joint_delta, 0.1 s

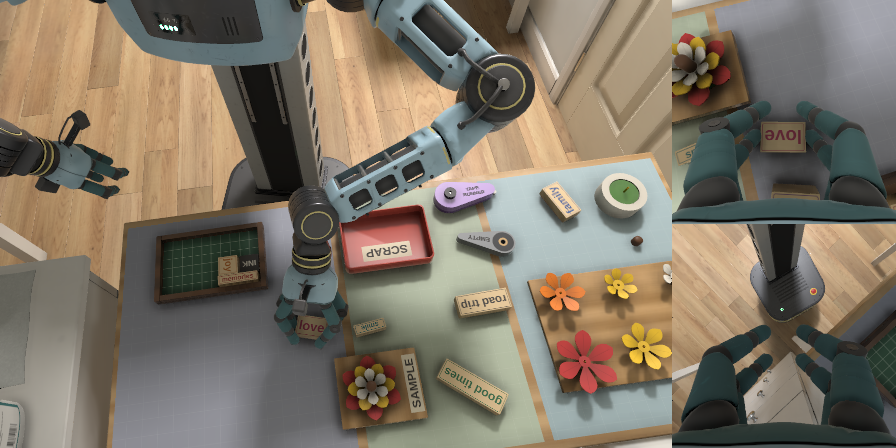R joints 91 69 -106 128 106 -79 -6, 290 -193 93, -37 21 -91, 49 87 0, 26, tips 19 -21 131, 19 21 131, -19 21 131, -19 -21 131. L joints 62 58 -87 115 -146 61 -21, 524 209 34, 58 -2 -81, -4 -100 0, 25, tips 19 20 131, 19 -21 131, -19 -34 131, -19 32 131. Torso joints 678. Base. Camera 703 312 825, -43 -9 -90, -12 99 -5

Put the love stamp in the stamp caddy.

R500500500500500500500501t500501500i500500500m500499500r500501500 L500500500500500500500487t500495498i500508498m500513498r500487497 B500500500
